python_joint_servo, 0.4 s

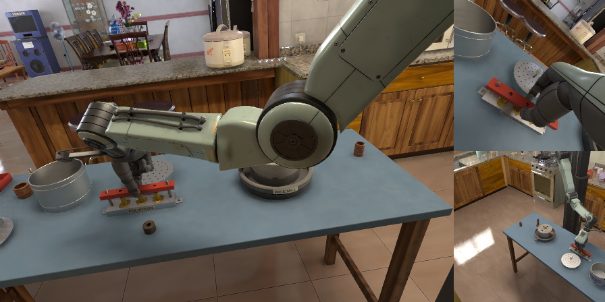R joints -81 29 64 -35 -78 68, 281 617 69, 1 0 -100, 96 28 1, 8, tips 20 38 148, 21 76 150, 8 54 76, -13 52 67. Torso joints 654. Camera -235 251 479, 85 19 -49, 17 -98 -9
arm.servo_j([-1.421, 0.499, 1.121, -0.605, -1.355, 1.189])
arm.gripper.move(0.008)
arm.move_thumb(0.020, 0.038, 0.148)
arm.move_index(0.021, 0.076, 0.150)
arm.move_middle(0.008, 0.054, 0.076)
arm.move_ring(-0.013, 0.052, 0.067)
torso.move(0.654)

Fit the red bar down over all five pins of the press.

arm.servo_j([-1.421, 0.501, 1.098, -0.608, -1.337, 1.201])
arm.gripper.move(0.000)
arm.move_thumb(0.021, 0.056, 0.142)
arm.move_index(0.024, 0.059, 0.144)
